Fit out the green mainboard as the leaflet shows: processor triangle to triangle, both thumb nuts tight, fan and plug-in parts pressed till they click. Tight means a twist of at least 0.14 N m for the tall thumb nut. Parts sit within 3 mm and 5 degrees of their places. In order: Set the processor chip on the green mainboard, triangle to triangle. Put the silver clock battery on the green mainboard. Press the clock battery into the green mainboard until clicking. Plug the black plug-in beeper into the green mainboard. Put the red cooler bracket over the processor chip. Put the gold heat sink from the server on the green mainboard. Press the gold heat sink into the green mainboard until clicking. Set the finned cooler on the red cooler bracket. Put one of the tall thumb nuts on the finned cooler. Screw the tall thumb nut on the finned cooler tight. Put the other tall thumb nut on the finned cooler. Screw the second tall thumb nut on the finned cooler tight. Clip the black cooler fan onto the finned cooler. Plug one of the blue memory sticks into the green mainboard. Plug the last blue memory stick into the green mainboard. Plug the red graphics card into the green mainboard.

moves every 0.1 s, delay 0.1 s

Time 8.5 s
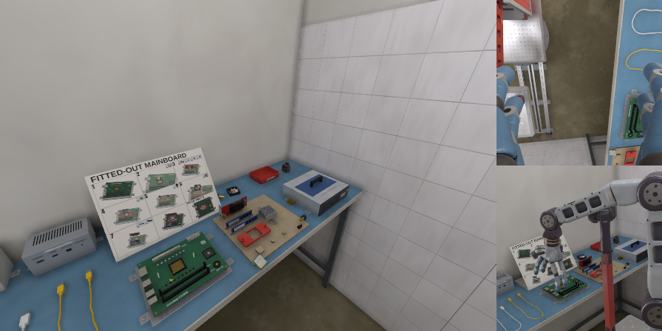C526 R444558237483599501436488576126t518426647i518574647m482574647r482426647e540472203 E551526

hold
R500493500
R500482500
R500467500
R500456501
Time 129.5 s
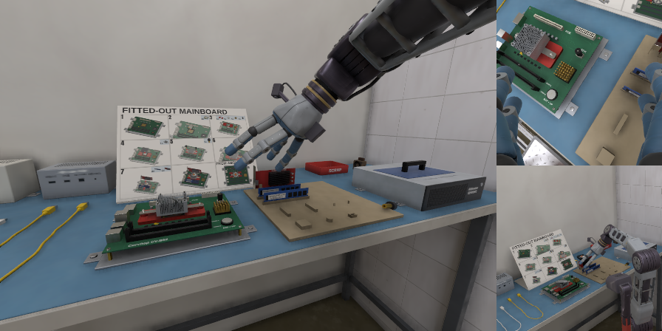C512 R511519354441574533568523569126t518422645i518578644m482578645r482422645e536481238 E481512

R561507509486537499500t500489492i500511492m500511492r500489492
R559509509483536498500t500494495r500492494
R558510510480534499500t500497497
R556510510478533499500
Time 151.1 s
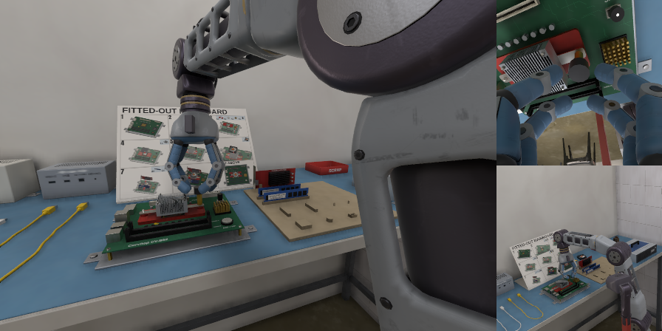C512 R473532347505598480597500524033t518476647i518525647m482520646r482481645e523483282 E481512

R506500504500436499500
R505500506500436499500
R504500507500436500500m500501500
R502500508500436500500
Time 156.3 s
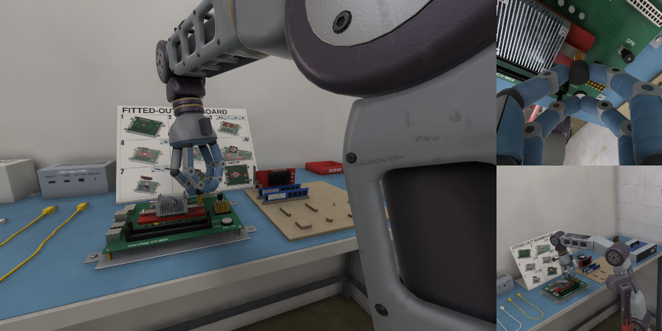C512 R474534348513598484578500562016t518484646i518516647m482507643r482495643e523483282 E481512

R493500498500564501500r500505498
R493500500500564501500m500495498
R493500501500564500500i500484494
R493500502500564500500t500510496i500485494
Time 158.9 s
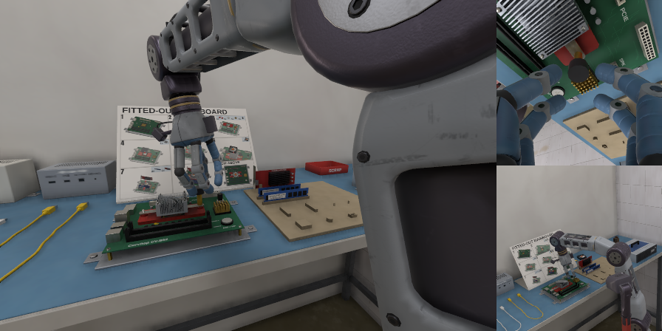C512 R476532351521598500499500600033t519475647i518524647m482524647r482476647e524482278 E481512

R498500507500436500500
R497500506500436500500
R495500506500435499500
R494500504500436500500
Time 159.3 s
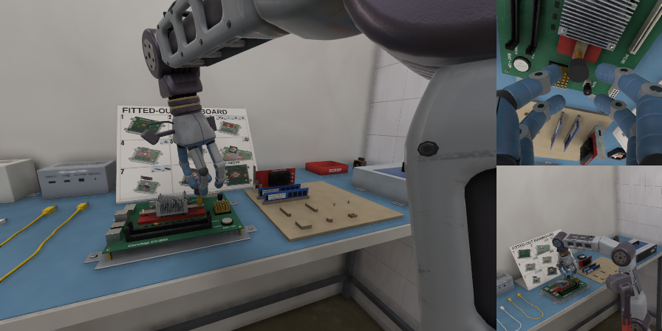C512 R474532354513598516422500562033t519475647i518524647m482524647r482476647e528481272 E481512

R493500503500437500500
R493500501500438500500
R493500500500438500500
R493500498500439500500
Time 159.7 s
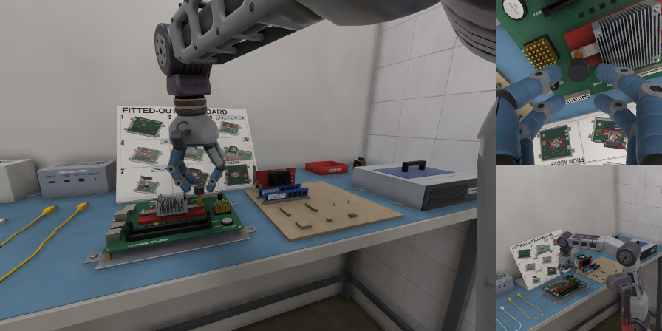C512 R471532355496598520402500481033t519475647i518524647m482524647r482476647e532480268 E481512

R494500497500439500500
R494500496500439500500
R496500494500438500500
R496500493500438500500
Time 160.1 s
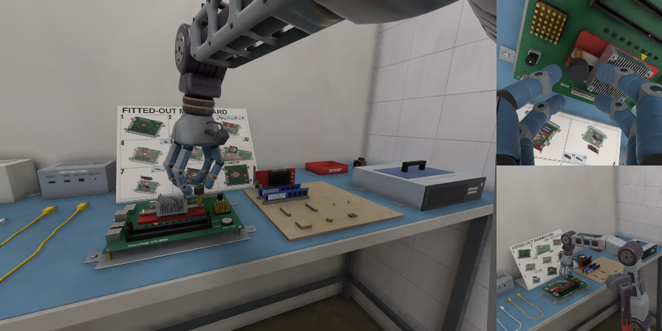C512 R468532353482598510449500414033t519475647i518524647m482524647r482476647e533480268 E481512

R498501493500438500500
R499503493500437500500
R501503495500453500500
R501501498500477500500
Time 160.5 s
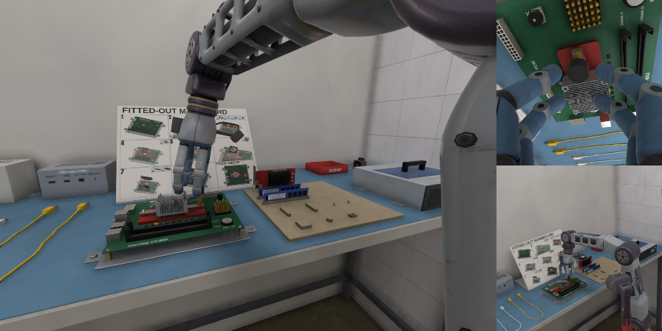C512 R468533350480598495526500404033t519475647i518524647m482524647r482476647e531481273 E481512

R500500499
hold
hold
Rt500503500i500497500m500497500r500503500
Rt500506500i500494500m500495500r500505500
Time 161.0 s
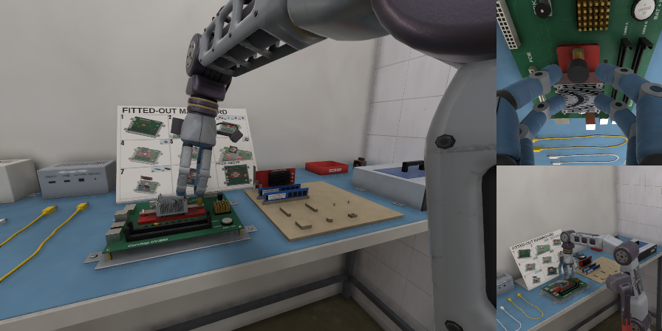C512 R468533350480598494531500405032t519476647i518524647m482524647r482477647e531481273 E481512

R500500500500501500500m500495500r500505500
Rt500506500i500494500m500495500r500505500
R500500500500501500500t500506500i500494500m500495500r500505500
R500500501500505500500t500502499i500498499m500498499r500502499
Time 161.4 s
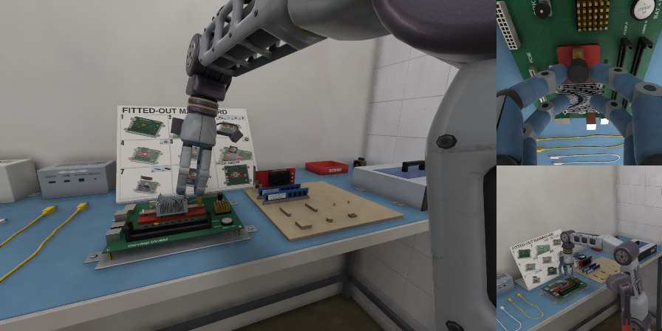C512 R468533350480598494530500405019t519482647i518517647m482518647r482483647e531481273 E481512

R500500503500526500500t500508496i500489495m500490496r500511496
R500501506500548500500t500515492i500478489m500480490r500520490
R501500507500560500500t500521490i500470485m500474486r500526486
R502499507500562500500t500524488i500467482m500476486r500523486
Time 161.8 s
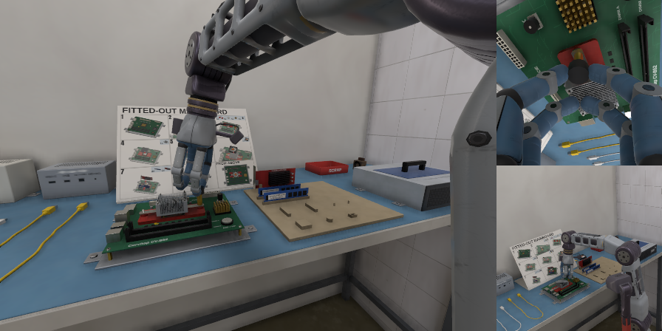C512 R468533352480598504477500403016t518484646i518516646m482506641r482495641e532480270 E481512

R504499506500562500500m500480489r500520489
R505499505501561500500t500524488i500467482m500479489r500521489
R506499504501561500500m500480489r500520489
R507499503500561500500t500523489i500468483m500481489r500519489
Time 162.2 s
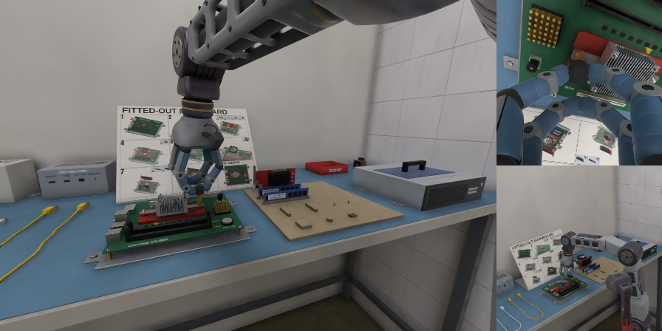C512 R470533355490598518412500453015t518484646i518515646m482505642r482495642e533480267 E481512

R507499501500562501500t500522490i500469484m500482490r500518490
R508499500500562500500t500521490i500470485
R507499498500562500500t500521491i500471485m500483491r500517491
R507499497500563500500t500520491i500471485m500484491r500516491
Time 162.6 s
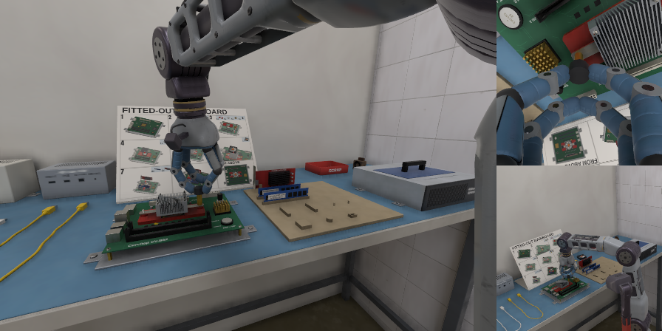C512 R473533355507598519406500535015t518484646i518516646m482505642r482495642e530480270 E481512

R506499495500564500500t500519491i500472486m500485492r500515492
R504499494500565500500t501518492i500473487m500486493r500514493
R503499493500565501500t501517492i500474488m500487493r500513493
R502499492500565501500i500475489m500488494r500512494
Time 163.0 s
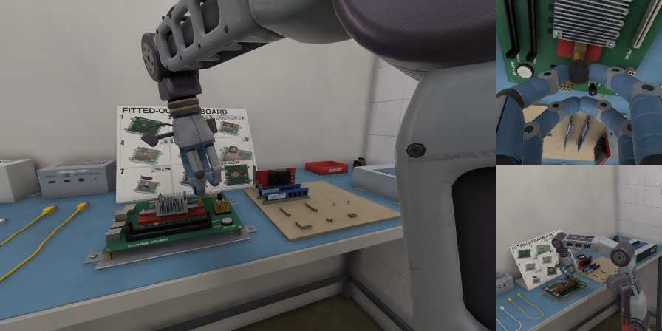C512 R476533352520598507468500595015t519484646i518516646m482505642r482495642e525482276 E481512

R500499492500564500500t500517493i500476489
R498499493500564500500t500516493m500489494r500511494
R496500493500564500500
R495499494500565501500t500515493i500477489m500490495r500510495
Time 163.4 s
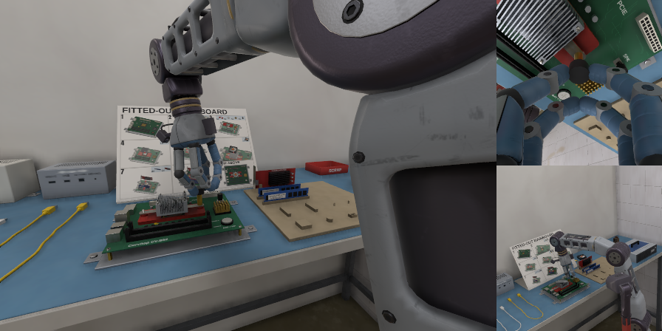C512 R475533349518598489553500585016t519484646i518516646m482506642r482495642e522483281 E481512

R494499495500565501500t500515494i500477490
R493500497500564500500
R493500498500564500500
R492500500501564500500
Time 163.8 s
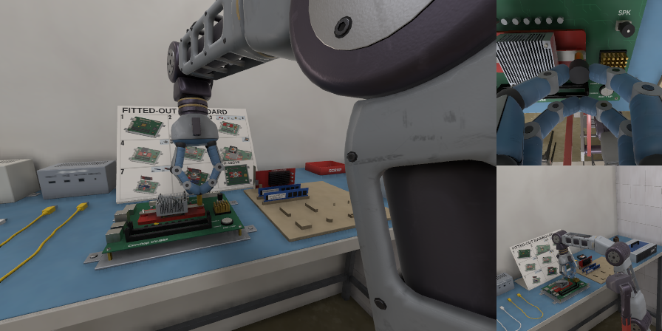C512 R472533347503598479599500512016t519484646i518516646m482506642r482495642e524483282 E481512

R493500502501564500500t500514494i500479491m500491496r500509496
R493499503500564500500m500492496r500508496
R495500503500549501500t500513494i500480491
R498500502500525501500t500513495m500493497r500507497
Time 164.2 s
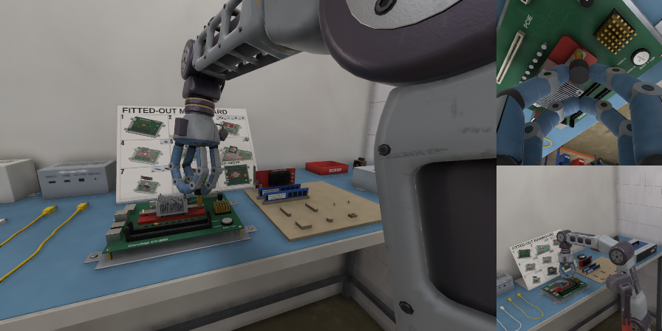C512 R469533348487598484576500435016t518484646i518516646m482506642r482494642e528482278 E481512

R499500500500507500500i500481492
hold
hold
R500499500t500509497i500486495m500495498r500505498
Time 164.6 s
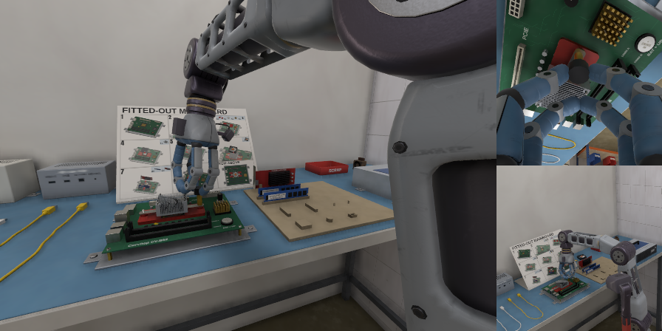C512 R469533348486598485572500431016t519484647i518516646m482506643r482494643e528481277 E481512

R500499500500499500500t500503499i500496499m500498499r500502499
Rt500499500i500501500m500501500r500499500
R501499499500495500500
R503498498500475500500t500499500m500501500r500499500
R505498497500452500500i500501500m500501500r500499500
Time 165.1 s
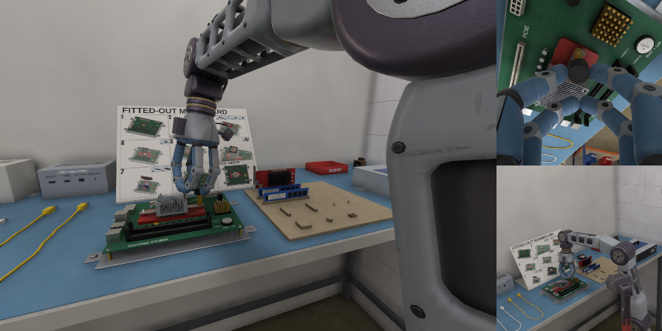C512 R469533348488598483580500441020t519482647i518518647m482508643r482493643e528482278 E481512

R506499498500439500500t500497500i500503500m500503500r500497500
R507499499500436500500t500493500i500507500m500511502r500489502
R507500501500435499500t500494500m500513503r500487503
R507500502500435499500t500497500i500504500m500511503r500488503
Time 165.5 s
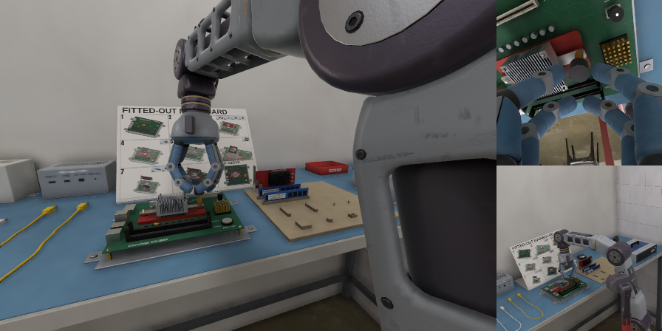C512 R472533347505598480597500523031t519476647i518523647m482516645r482484645e524483282 E481512

R507500504500436499500i500501500m500507502
R506500505500436500500m500504501r500496501
R505500506500436500500
R503499506500436500500r500498500
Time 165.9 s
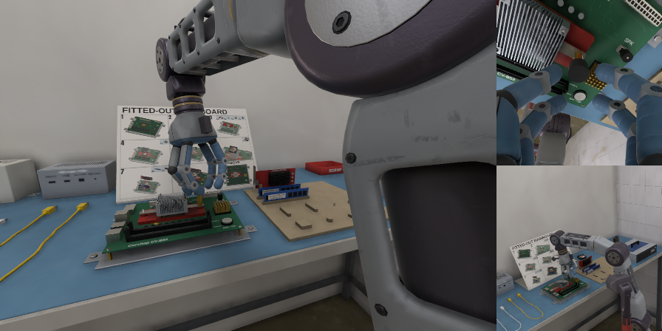C512 R475533349518598491544500590033t519476647i518524647m482523646r482477646e523483281 E481512

R501500507500436499500m500501500
R500500507500435499500
R498500507500435499500
R497499506499436500500
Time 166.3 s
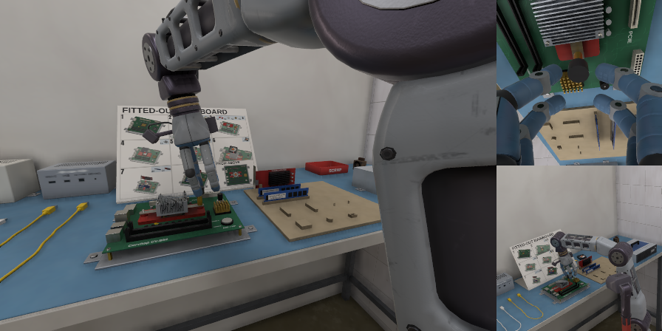C512 R475533353519598509458500591033t519476647i518524647m482524646r482476646e526481275 E481512

R495500506499436500500
R494500505500436500500
R493500503501437500500
R493500501500438500500
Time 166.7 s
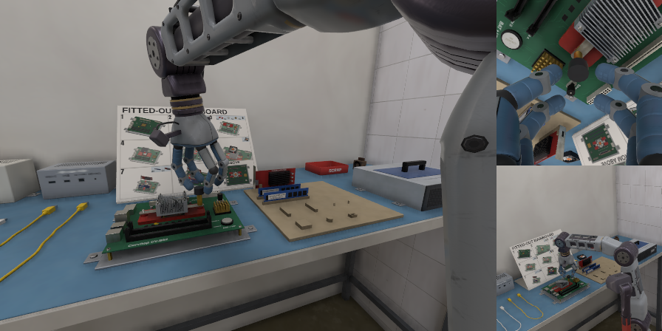C512 R473533355505598520403500525033t519476647i518524647m482524646r482476646e531480270 E481512

R493500500500438500500
R493500499500438500500
R494499497500439500500
R494500496500439499500
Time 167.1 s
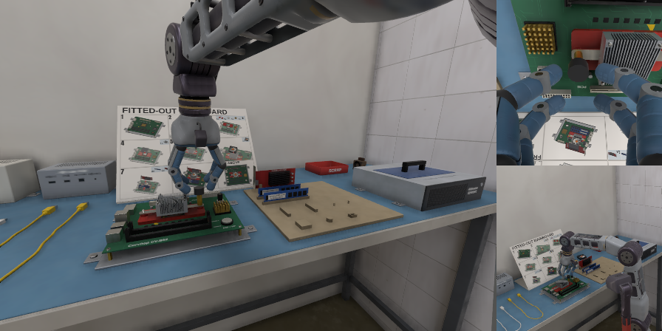C512 R469533354488598517417499444033t519476647i518524647m482524646r482476646e533480268 E481512

R496500494500439499500
R496501493500438500500
R498501493500438500500
R499502493500437500500
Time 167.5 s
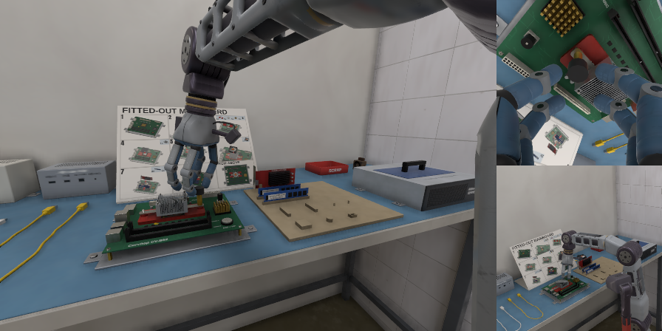C512 R468533351480598503487500401033t519476647i518524647m482524646r482476646e532480270 E481512

R500502495500451500500
R500501497500474500500
R500501499
hold
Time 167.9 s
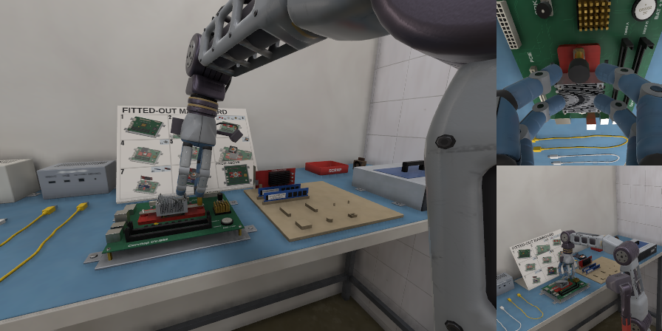C512 R468533350480598494532500405033t519476647i518524647m482524646r482476646e531481273 E481512

hold
Rt500503500i500498500m500498500r500502500
R500500500500501500500t500506499i500495500m500495500r500505500
Rt500506500i500495500r500508500
R500500500500502500500t500506500i500495500m500495500r500504500
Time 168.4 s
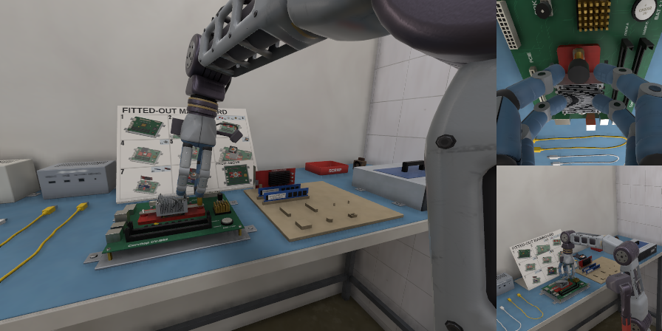C512 R468533350480598494531500405024t519481647i518521647m482520646r482480646e531481273 E481512

Rt500505500i500495500m500495500r500505500
R500500501500505500500t500501500i500495500m500495500r500504500
R500500503500525500500t500504498i500495498m500496498r500504498
R500500505500548500500t500512495i500484493m500486494r500514494
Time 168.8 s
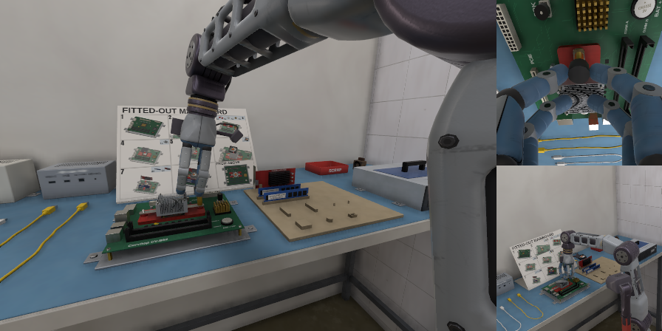C512 R468533350480598496518500402019t518483647i518517647m482515646r482485646e531480272 E481512

R501500507500560500500t500520491i500474487m500477488r500523488
R502500507500562500500t500523489i500471485m500476487r500525487
R504499506500561501500m500483491r500517491
R505499505501561501500t500521490i500472486m500484492r500516492
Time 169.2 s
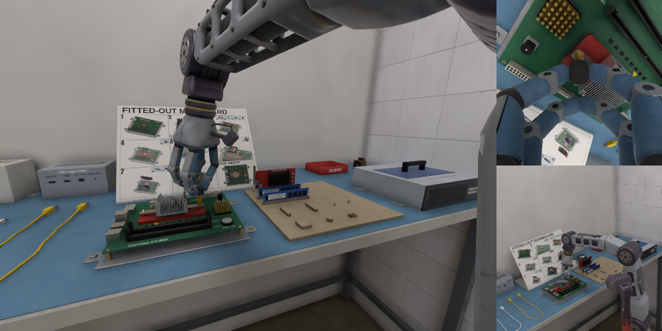C512 R468534353484598512439500421015t518484646i518516646m482506642r482495641e533480268 E481512

R506499504500562500500t500520491i500474487m500485493r500514493
R506499503500562500500t500519492i500475489m500487494r500514494
R507499501500562500500r500513494
R507499500501561500500t500518492i500477489m500488494r500512494
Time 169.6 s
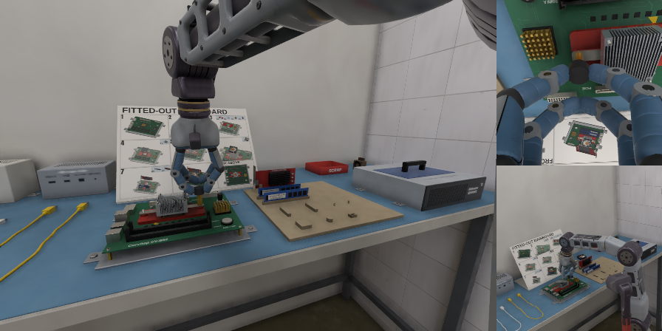C512 R471533355499598521400500493016t518484646i518516646m482506642r482495642e532480268 E481512

R507499498500562500500t500517493i500478490m500489495r500511495
R506499497500563501500t500515494i500479491m500491496r500509496
R506499495500565501500i500481492m500492496r500508496
R505499494500565500500t500514495i500482493m500493497r500507497
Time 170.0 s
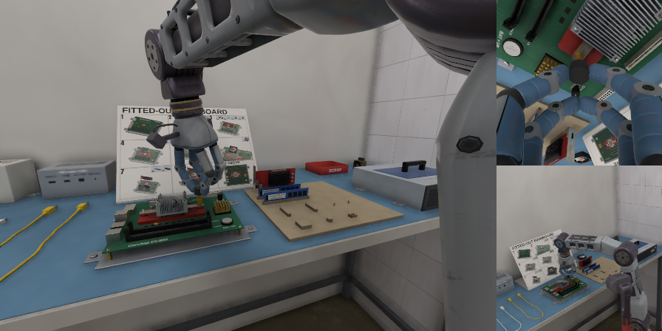C512 R475534354514598515430500572016t518484647i518516646m482506643r482495643e528481273 E481512

R503499493500565500500t500513494i500483493m500494497r500506497
R501500493500564500500t500512495i500484493m500495498r500505498
R500500493500564501500t500511496i500485495m500497499r500503499
R498499493500564501500t500510496i500486495r500502499
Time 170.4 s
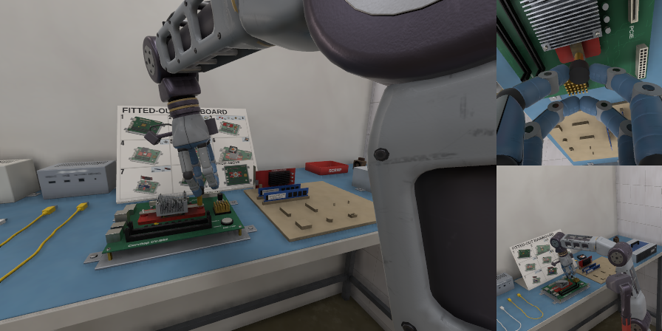C512 R476534350520598498511500599016t518484647i518517646m482506643r482494643e523482279 E481512

R497500493500565500500m500498499
R496500494500565500500i499487495r500502499
R495500495500564500500t501509496i499488495m500499499r500501499
R494500497500564500500i499488495
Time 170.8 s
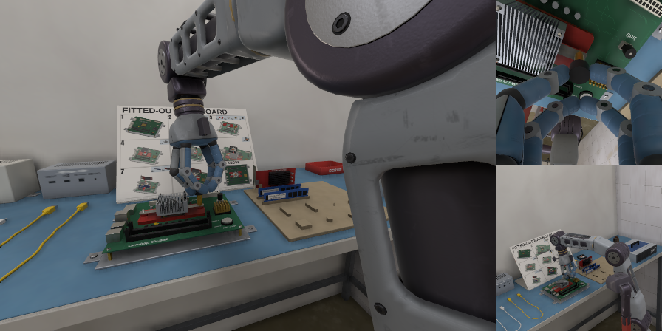C512 R474534347511598483584500554017t518484647i518517647m482507643r482493643e523483282 E481512

R493500498500564500500i499488495r500502499
R492500500501565500500t500511495i499485494m500496498r500504498
R493500501501565501500t500514495i499482493m500492497r500508497
R493499503500564501500t500515494i499480492m500491496r500509496
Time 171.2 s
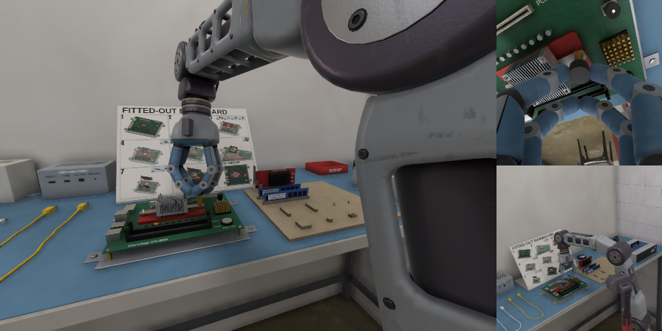C512 R470534347494598481595500468016t519484646i518517646m482506643r482494643e526482280 E481512

R495499503500549501500t500516494i499479491m500490496r500510496
R498500502500525500500t500515494m500491496r500509496
Rt500514494i499481492m500493497r500507497
Rt500513495i499483493m500495497r500505497
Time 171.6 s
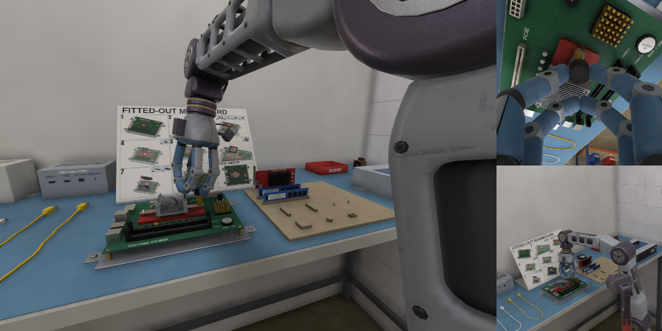C512 R469534348486598485572500431016t519484647i518516646m482506643r482494643e528481277 E481512

Rt500512495i499485494m500496498r500504498
Rt500508497i500489496m500497499r500503499
R500499499t500502499i500497499m500499500r500501500
Rt500499500i500501500m500499500r500501500
R500499500500499500500m500501500r500499500
R501499500500493500500i500501500
R503499498500472500500t500500499i500501500m500501500r500499500
R505498497500451499500t500497500i500503500m500503500r500497500
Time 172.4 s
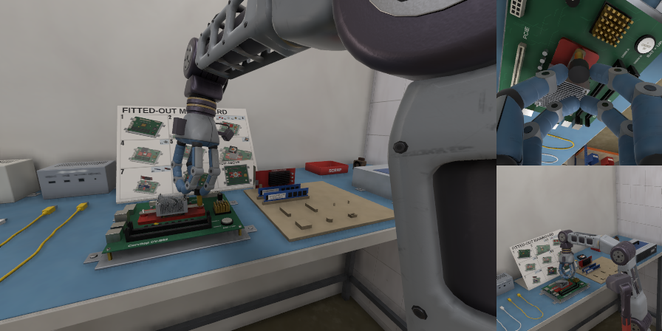C512 R469533348487598484577500436020t519482647i518518647m482508643r482493643e528482278 E481512

R506499498500438499500t500493500i500507500m500510502r500489502
R507499499500436500500t500493500i500506500m500513502r500487502
R508500500499436500500t500496500i500503500m500512503r500488503
R508499502499436499500r500492502
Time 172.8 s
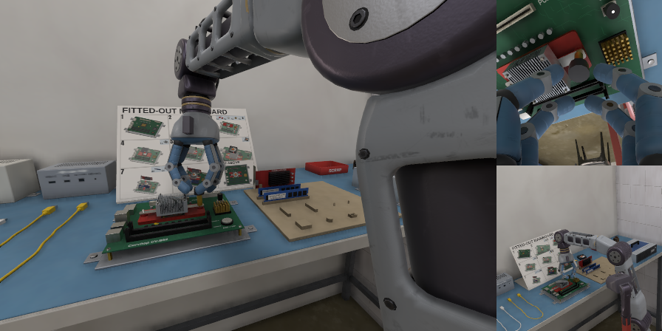C512 R472533347503598480599500514033t519475647i518524647m482518645r482483645e524483282 E481512

R507500504500436499500t500501500m500504501
R505500505500435500500m500502500
R504500506500435500500
R502500507500436499500m500501500r500499500
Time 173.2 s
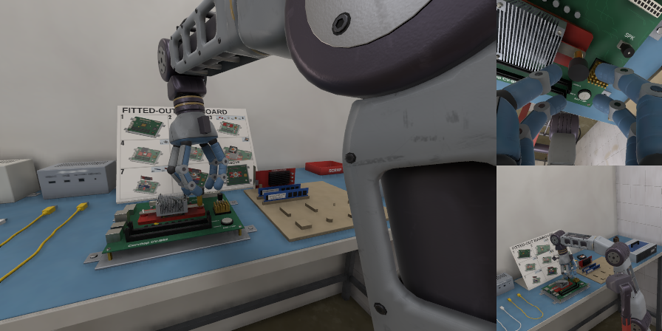C512 R475533349517598490551500586032t519476647i518524647m482523646r482477647e523483281 E481512

R501500507500436499500
R500500507500436500500
R498499507500436500500
R496499507500436500500
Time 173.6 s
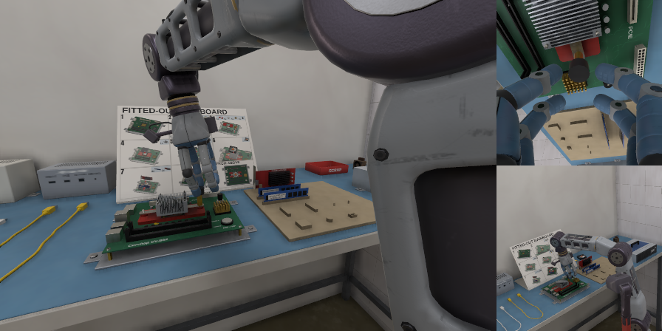C512 R475533352519598507466500594032t519476647i518524647m482524646r482476647e526481275 E481512

R495500506500435499500
R495500504500436499500
R493500502500437500500
R493500501500438500500
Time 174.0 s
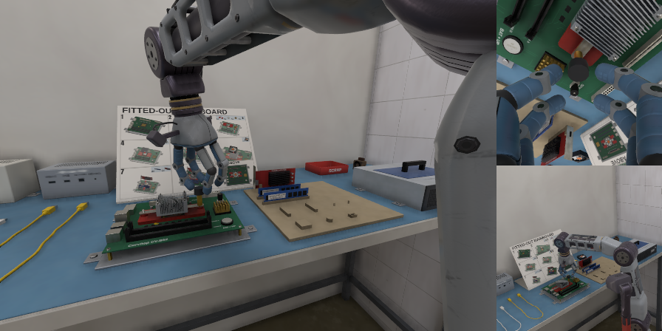C512 R473533355507598520406500533032t519476647i518524647m482524646r482476647e531480270 E481512

R493500500500438500500
R493500499500439499500
R494500497500439499500
R495500495499439500500
